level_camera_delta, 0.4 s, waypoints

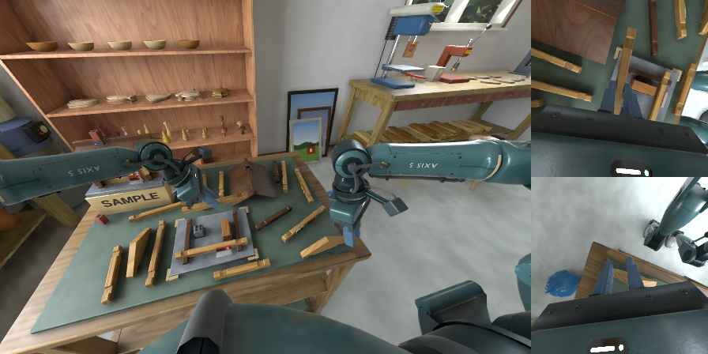R 212 388 237, 25 94 -22, -66 0 -75, 23. L -153 395 359, 43 89 16, 35 0 -94, 14. Base. Camera 499, 0 64 77, 100 0 0

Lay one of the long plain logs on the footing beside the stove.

R500501500499501500500 L480539482499512500496 B500500500
